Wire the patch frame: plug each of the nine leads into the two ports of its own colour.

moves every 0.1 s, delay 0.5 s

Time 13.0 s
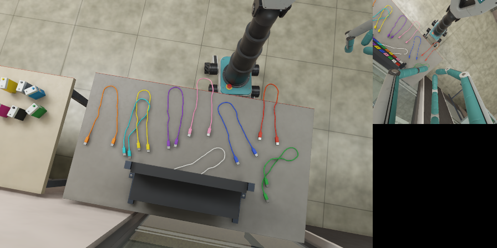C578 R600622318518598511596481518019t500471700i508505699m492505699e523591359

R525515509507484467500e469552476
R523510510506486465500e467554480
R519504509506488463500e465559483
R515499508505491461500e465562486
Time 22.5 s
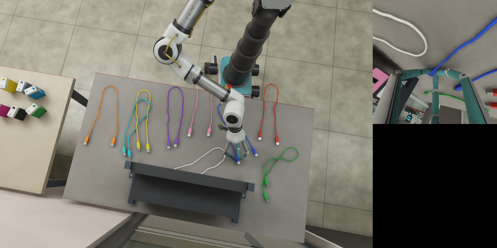C578 R565800271520581445593503538009t500483698i504506698m495506698e485720371

hold
hold
R501491501
R503483500499501500500
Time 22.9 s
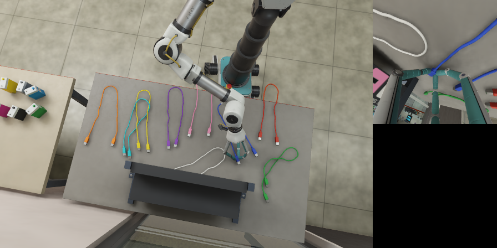C578 R565800271520581445593503538007t500482698i505503698m496503697e485720371

R512477498500502500500
R524477495501504500500
R537482492501506499500
R543489489501507499500
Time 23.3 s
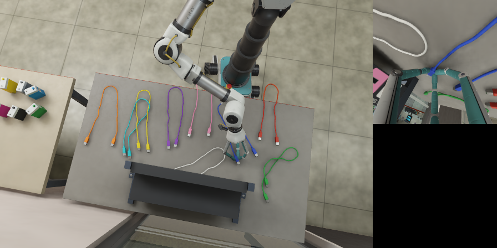C578 R565800271520581445593503538007t500480698i505502698m496502697e485720371

R537503492501507499500
R525514494
R513520498
R505519500
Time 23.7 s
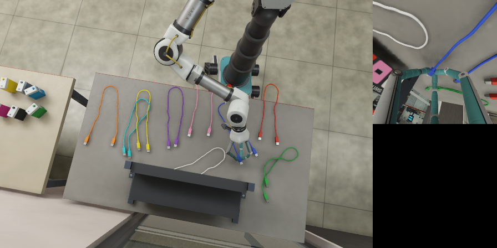C578 R570793269519581444594502534007t500480698i505502698m496502697e489719367

R501512501
hold
R501501501
Re498497497
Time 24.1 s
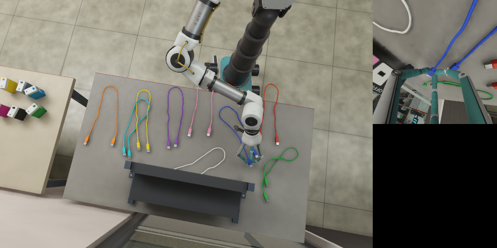C578 R580796267516581444596501529007t500480698i505502698m496502697e498724364

hold
hold
hold
hold
